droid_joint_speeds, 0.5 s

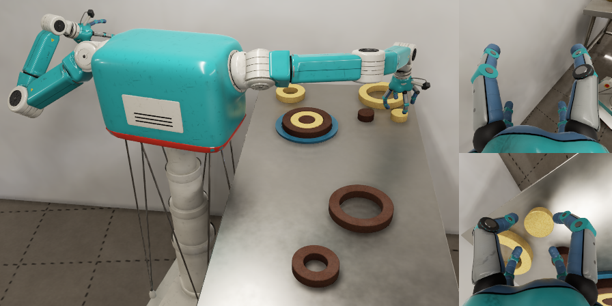R joints 48 80 -60 59 95 -66 -126, 476 -660 65, 17 -6 -98, -41 90 -13, 74, tips 0 -43 123, 44 0 123, 0 44 123, -43 0 123. L joints -25 52 63 141 -86 79 -73, 293 449 289, 79 -29 -55, -14 -95 29, 126, tips 0 73 123, 73 0 123, 0 -73 123, -73 0 123. Torso joints 497. Base. Camera -1165 -704 962, 75 34 -57, 37 -93 -7

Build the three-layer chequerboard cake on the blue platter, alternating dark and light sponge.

[0.00, 0.00, 0.00, -0.01, 0.00, 0.00, -0.01, 0.41, 0.000, 0.000, 0.000, 0.000, 0.000, 0.000, 0.000, 0.000, 0.000, 0.000, 0.000, 0.000, 0.00, 0.00, 0.00, 0.00, 0.00, 0.00, 0.00, 0.00, 0.000, 0.000, 0.000, 0.000, 0.000, 0.000, 0.000, 0.000, 0.000, 0.000, 0.000, 0.000, 0.000, 0.000, 0.000, 0.000]
